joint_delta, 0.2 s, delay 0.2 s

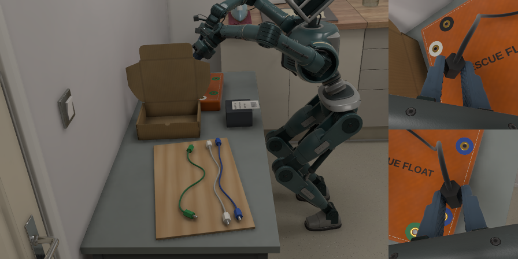R joints 129 27 -114 92 -82 65 38, 568 -95 993, 54 8 -84, 37 -92 15, 21. L joints 129 24 -119 94 -100 60 28, 604 102 990, 72 2 -69, -50 -68 -53, 22. Torso joints 228. Base. Camera 520 2042 1730, 4 -87 -49, -100 -1 -7

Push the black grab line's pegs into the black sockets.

R415425485337430392516480 L407441500312476441583478 B500500500
